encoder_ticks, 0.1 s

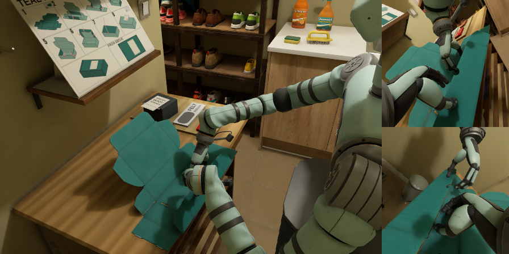R joints 48 30 -50 82 93 -70 -17, 474 -35 14, 0 1 -100, 16 99 1, 30, tips 11 20 103, 17 61 105, 3 63 105. L joints 18 16 -22 112 50 -83 20, 450 74 48, 14 -11 -98, -76 62 -18, 37, tips 13 -16 104, 18 -65 105, 4 -66 105. Torso joints 316. Base. Camera 118 688 767, 39 -73 -56, -90 -44 -4
2595,2389,1479,2984,3111,1252,1850,30,11,20,103,17,61,105,3,63,105,2249,2231,1800,3322,2621,1101,2272,37,13,-16,104,18,-65,105,4,-66,105,316,0,0,2048

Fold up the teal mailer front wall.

2590,2386,1476,2977,3106,1255,1843,38,12,14,104,17,64,105,3,65,105,2231,2223,1831,3331,2647,1099,2289,33,10,-19,104,18,-65,105,4,-65,105,315,0,0,2048
